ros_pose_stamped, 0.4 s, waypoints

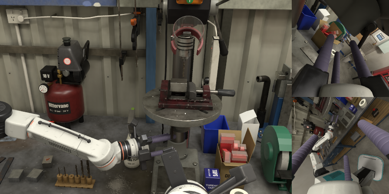R 424 -198 1405, 61 60 -52, 64 -76 -12, 116. L 755 164 1168, 94 -34 -1, -17 -50 85, 50. Camera 124 -455 1776, 57 69 -44, 77 -64 0
right_pose: {position: {x: 0.4245, y: -0.1978, z: 1.4052}, orientation: {x: -0.830, y: -0.270, z: -0.438, w: 0.218}}
right_gripper: {position: 0.1160}
left_pose: {position: {x: 0.7550, y: 0.1643, z: 1.1683}, orientation: {x: 0.671, y: 0.234, z: 0.547, w: 0.443}}
left_gripper: {position: 0.0498}

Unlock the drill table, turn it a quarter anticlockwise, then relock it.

right_pose: {position: {x: 0.4273, y: -0.1969, z: 1.4038}, orientation: {x: -0.830, y: -0.269, z: -0.438, w: 0.218}}
left_pose: {position: {x: 0.7435, y: 0.1493, z: 1.1782}, orientation: {x: 0.670, y: 0.232, z: 0.547, w: 0.445}}
left_gripper: {position: 0.0505}
